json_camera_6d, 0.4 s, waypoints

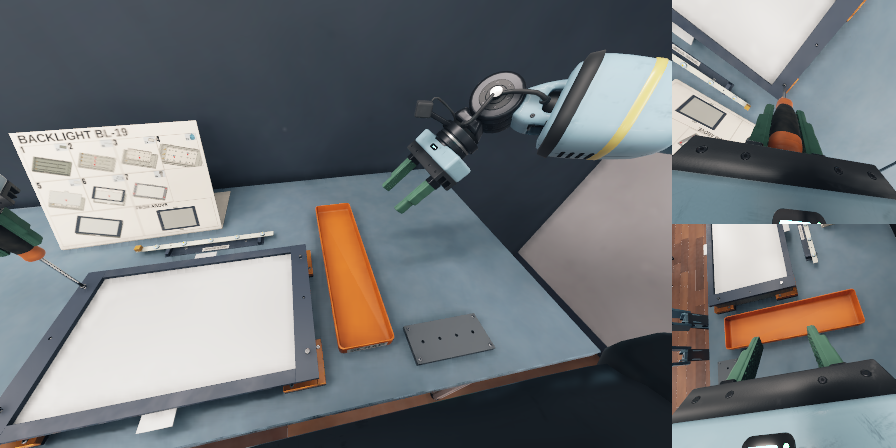R 119 -58 448, -63 62 46, -18 -70 69, 62. L -548 32 385, 1 70 71, -81 42 -40, 29. Base. Head -10 45. Camera 488, 0 -71 -70
{"right": {"position": [0.119, -0.058, 0.448], "rotation": [-0.752, -0.357, -0.554, -0.178, -0.699, 0.692], "gripper": 0.062}, "left": {"position": [-0.548, 0.032, 0.385], "rotation": [0.582, 0.576, -0.574, -0.813, 0.419, -0.404], "gripper": 0.029}, "base": [0.000, 0.000, 0.000], "head": [-0.178, 0.780]}

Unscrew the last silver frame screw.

{"right": {"position": [0.119, -0.058, 0.448], "rotation": [-0.752, -0.357, -0.554, -0.179, -0.699, 0.692], "gripper": 0.062}, "left": {"position": [-0.551, 0.036, 0.384], "rotation": [1.000, -0.006, -0.003, 0.002, 0.710, -0.704], "gripper": 0.000}, "base": [0.000, 0.000, 0.000], "head": [-0.178, 0.780]}
